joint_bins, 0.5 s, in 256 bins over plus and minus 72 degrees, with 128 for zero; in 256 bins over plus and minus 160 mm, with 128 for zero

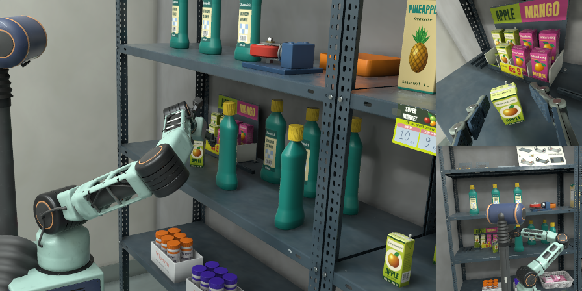R joints 70 65 116 124 -78 35 27, 530 180 92, 61 64 -46, 72 -69 0, 76. Torso joints 43. Base. Camera -339 -1315 532, 52 82 -25, 85 -53 3

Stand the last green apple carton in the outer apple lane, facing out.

125 127 126 128 125 128 131 123 127 128 128 128
